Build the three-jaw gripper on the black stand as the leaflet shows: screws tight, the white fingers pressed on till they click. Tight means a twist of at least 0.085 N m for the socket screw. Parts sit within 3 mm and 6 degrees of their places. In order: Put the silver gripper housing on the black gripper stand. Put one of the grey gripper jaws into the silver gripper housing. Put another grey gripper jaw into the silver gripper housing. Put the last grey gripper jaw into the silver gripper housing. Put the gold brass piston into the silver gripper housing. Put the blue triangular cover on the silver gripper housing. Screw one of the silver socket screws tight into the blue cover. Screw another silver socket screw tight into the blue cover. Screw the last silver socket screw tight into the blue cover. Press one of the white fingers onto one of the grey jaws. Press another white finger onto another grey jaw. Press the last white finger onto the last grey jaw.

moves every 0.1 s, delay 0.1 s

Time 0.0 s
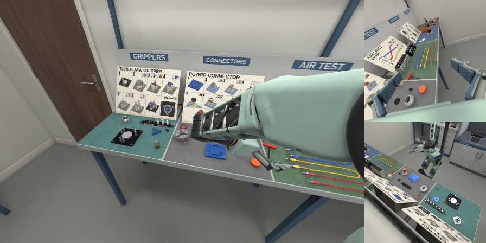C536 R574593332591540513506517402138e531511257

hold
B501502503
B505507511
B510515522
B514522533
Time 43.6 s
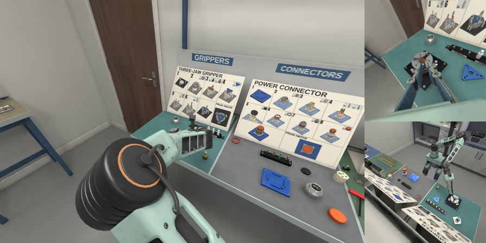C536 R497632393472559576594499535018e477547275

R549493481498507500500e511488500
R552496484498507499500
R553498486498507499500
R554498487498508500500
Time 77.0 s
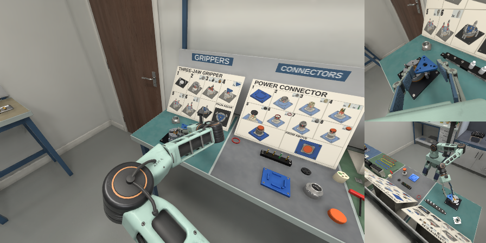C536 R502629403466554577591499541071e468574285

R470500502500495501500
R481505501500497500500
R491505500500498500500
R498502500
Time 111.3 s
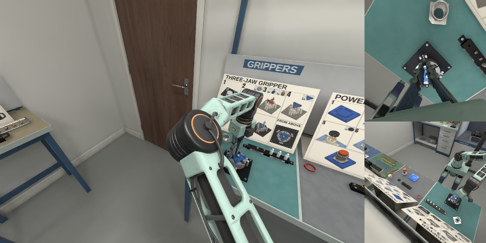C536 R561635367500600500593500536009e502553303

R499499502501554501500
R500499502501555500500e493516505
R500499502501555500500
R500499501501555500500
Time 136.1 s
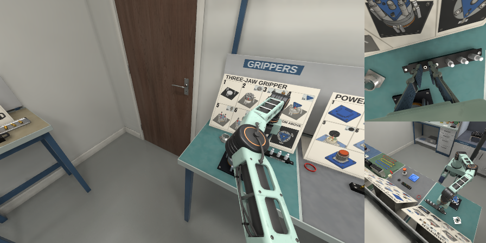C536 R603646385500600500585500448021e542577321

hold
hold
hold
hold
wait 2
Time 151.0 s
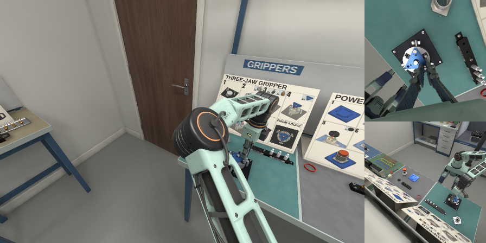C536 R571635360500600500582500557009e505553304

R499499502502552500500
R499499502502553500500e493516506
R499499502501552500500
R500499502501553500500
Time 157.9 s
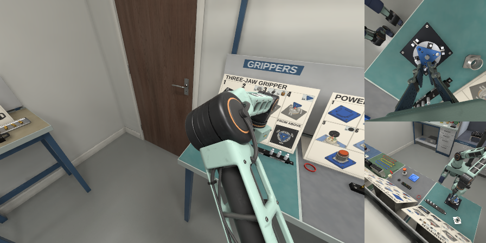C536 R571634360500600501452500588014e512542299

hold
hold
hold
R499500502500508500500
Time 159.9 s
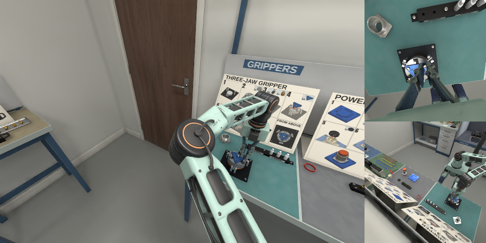C536 R571635360500600500584500446009e500564308

R500499502501553500500e497514504
R500499502502553500500
R501499501502553500500
R501499501501552500500e499512504
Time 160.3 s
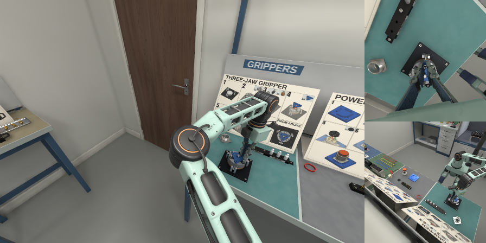C536 R571635360500600500521500402009e499569309

R501499501501553500500
R501499501501553500500
R501499500501552500500e500511503
R501499500501553500500
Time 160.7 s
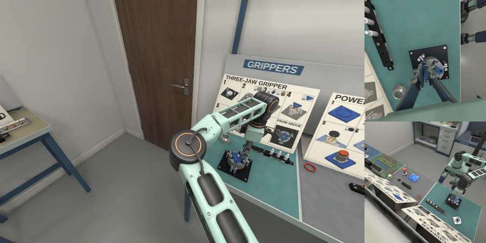C536 R572635360500600500446500416009e499574311

R500499500501553500500
R500499500501552500500e500510503
R500499499501552501500
R500500499501553501500
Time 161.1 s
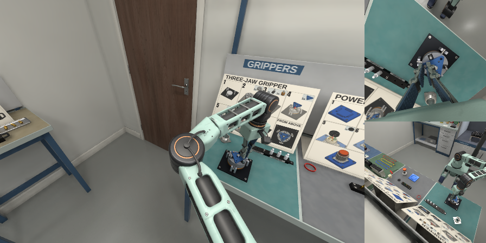C536 R572634360501600500401501489009e499579312

R500499499501552500500e500508502
R500499499501548500500
R500500500501540501500
R499500500500529501500
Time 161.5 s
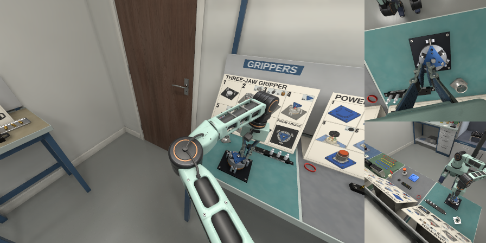C536 R572635360501600501415500553009e499581312

R499499500500513500500
R499499500500503500500
hold
hold
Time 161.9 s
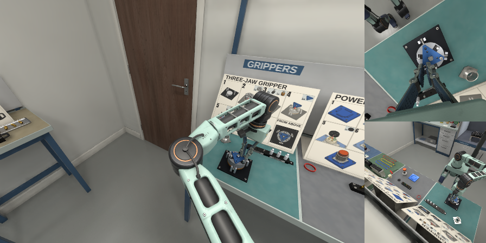C536 R572635360501600500432500573009e499582313

R499499499500500500515
R499499500500500500506
R500500500
Re501504501
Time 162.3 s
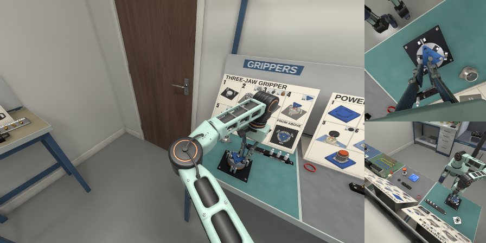C536 R572634360501600500432500573020e499581313

hold
hold
R500500500500492500500
R500500500500479500500
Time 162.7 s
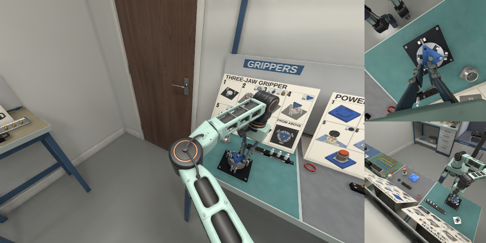C536 R572634360501600500432500573015e499582313

R499500500499465500500
R500500500499455500500e500495499
R500500500499450500500
R500500500499448500500
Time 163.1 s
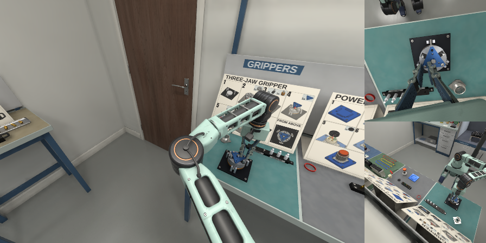C536 R572634360500600500406500534015e499580312

R499499500500447499500e499493498
R500500501500447499500
R500500500499447499500
R500500500499449500500e501492498
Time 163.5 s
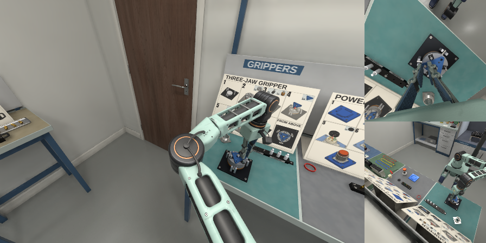C536 R572634360500600501410501456015e499577311

R500499500499448500500
R500500500499448499500
R500500500500448499500e499491497
R500500500500448499500
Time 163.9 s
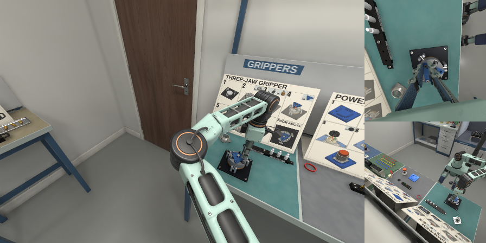C536 R572634360500600500467500405015e499572310

R500500500499448499500
R500499500499448499500e502489497
R500499501499448500500
R500500500499447500500
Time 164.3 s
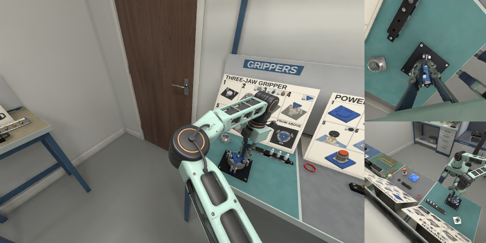C536 R572635360500600501543500410015e499568309

R500500500499449499500e502489496
R500500500500449499500
R499500500500448499500
R500499500499447500500e504487495
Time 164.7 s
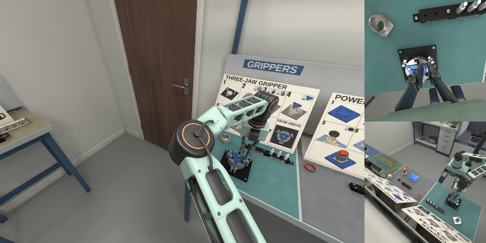C536 R572635360500600500594500467015e501562307

R500499500499448500500
R501500501499448499500
R500500500500448499500e505487495
R500500500499448499500
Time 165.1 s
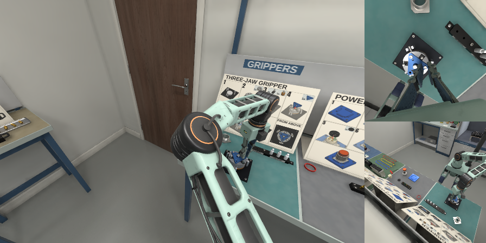C536 R571634360500600500590500544015e503556305

R500500500499448499500
R500499501499448500500
R500500500499448500500e509486494
R500500500499448500500
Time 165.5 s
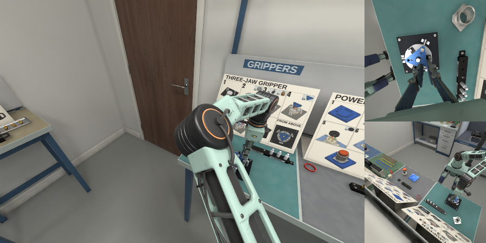C536 R571634360500600500532500595015e507549302

R500500500500452500500
R500499500500459500500e507489495
R500500500500472499500
R500501501500488499500
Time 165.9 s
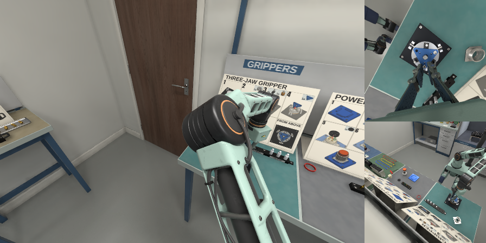C536 R571634360500600501462499593015e510543300

hold
R500500500
R500500500500500500485
hold
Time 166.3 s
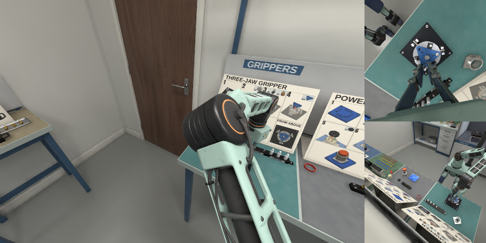C536 R571634360501600501453500588015e511543299

hold
hold
hold
hold
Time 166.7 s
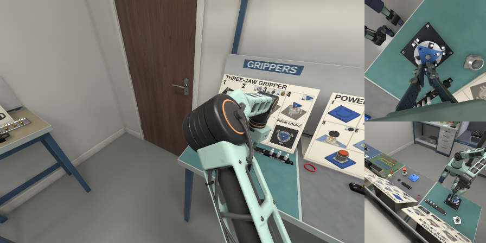C536 R571635360501600500452500588008e511543299

R499500502500508501500
R499500502500521501500
R498500501501535501500
R498500502501545500500e489513505
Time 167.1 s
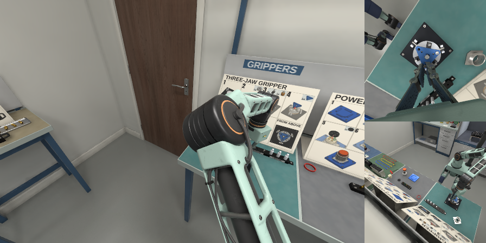C536 R571635360500600500466500594008e510544300

R498500502501550500500
R498500502501553500500e488517506
R498500502502553500500
R498499502502553500500
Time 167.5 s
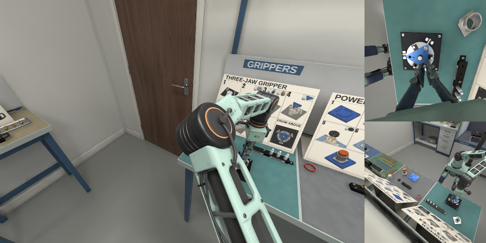C536 R572634360500600500536500593008e506550303

R498499503502553500500e491516506
R498500503502553501500
R499500503502552501500
R499500503502552500500e494516506
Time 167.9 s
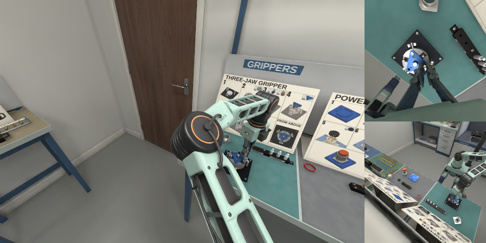C536 R572634360500600500592500540008e503556305

R499500503501552500500
R499500503501553500500
R500500503502553500500e495516505
R500500503502553500500
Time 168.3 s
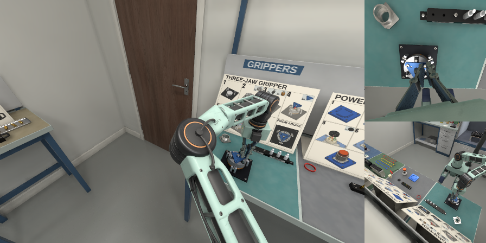C536 R571634360500600499593500464008e501562307

R500500503501552500500
R500500502501552500500e497513504
R501500502501553500500
R501500502501554500500
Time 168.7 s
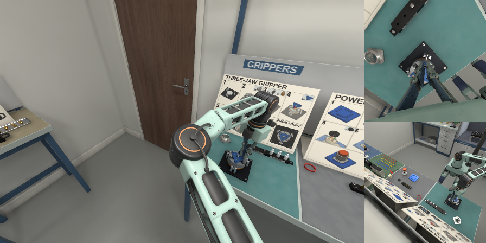C536 R571635360500600500541500409008e500568309

R501500501501552499500e498512503
R501500501501552499500
R501500501501553500500e499512503
R501500500501553500500
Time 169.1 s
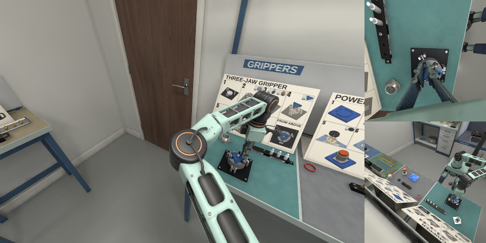C536 R572634360500600500464500407008e499573310

R501500500501553500500
R501500500501552500500e499509502
R501500499501552500500
R500500499501552500500e500511503
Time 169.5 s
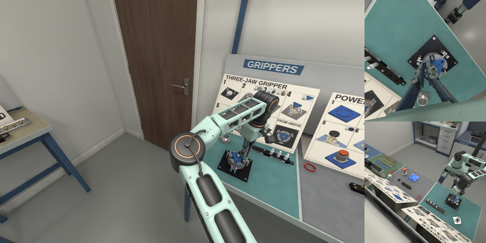C536 R572634360500600500408500461008e499577312

R500500499501552500500
R500500499501553501500
R500500499501548501500e501507502
R499500499500540500500
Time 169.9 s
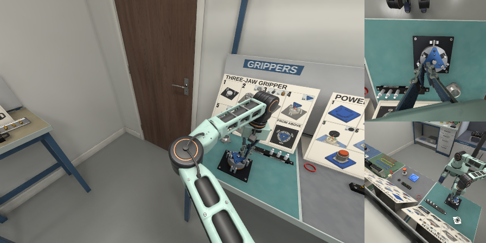C536 R572634360500600501408500538008e499580312

R499500499500528500500
hold
hold
R499500500500500500500
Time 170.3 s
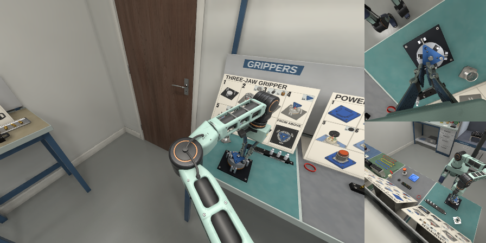C536 R572634360501600501431500573008e499582313

hold
hold
R499500500500500501515
R499500500500500501507
hold
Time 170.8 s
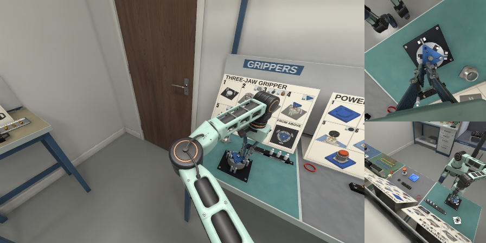C536 R572634360500600501432499573011e499582313

hold
R500500500500492500500
R500500500499478499500
R500499500499466499500
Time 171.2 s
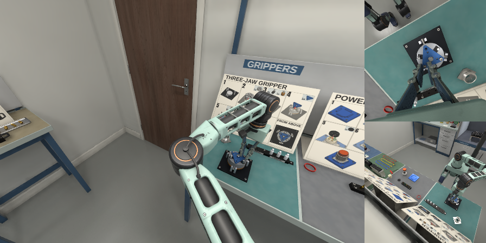C536 R572634360500600501425499566015e499582313

R500499500500455500500e499482495
R500500500499450500500
R500499500499449499500
R500500500499447499500
